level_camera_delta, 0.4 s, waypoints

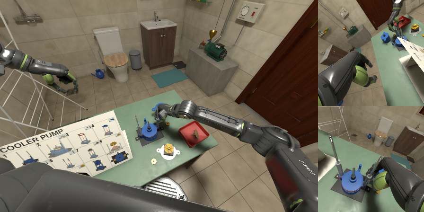R -4 528 345, -33 94 -10, -42 -5 91, 9, tips 14 31 124, 24 56 126, 6 54 125, -10 43 56, -22 42 51. L -399 325 371, 0 100 0, -82 1 -57, 17, tips 15 -24 124, 15 -70 125, 7 -43 74, -10 -41 67, -21 -39 60. Base. Head 11 50. Camera 662, 0 77 64, 100 0 0

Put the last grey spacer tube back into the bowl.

R499494500500500500550t501472500i500529499m500531500r500498505l500498504 L500500500500500500499t500500500i500500500m500500500l499500500 B500500500 E499500
